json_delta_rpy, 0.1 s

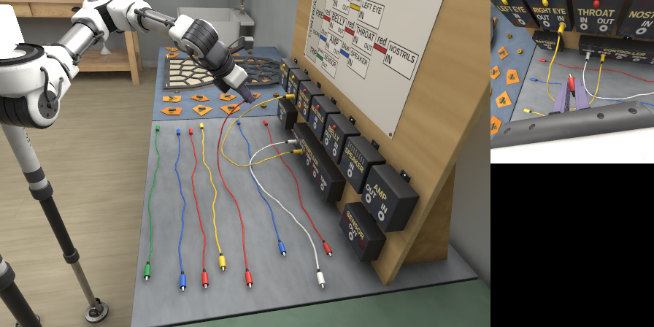R 753 103 206, 59 26 -77, 40 -92 0, 11. Base. Camera 574 -711 574, 18 79 -58, 98 -19 5

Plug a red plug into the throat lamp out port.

{"arm": {"position": {"x": 17.6, "y": -6.8, "z": -0.7}, "rotation": {"roll": 0.3, "pitch": 0.0, "yaw": -4.2}, "grip": 0.00}}
